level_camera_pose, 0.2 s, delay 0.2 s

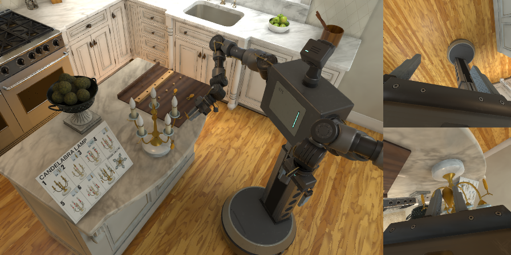R 35 1177 1200, -71 62 -33, 39 -4 -92, 25. L 389 900 562, 0 100 0, -38 0 93, 110. Base. Camera 1341, 3 73 69, 100 -4 0
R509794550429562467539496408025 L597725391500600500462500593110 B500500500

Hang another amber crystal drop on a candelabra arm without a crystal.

R509794549427560467540499408018
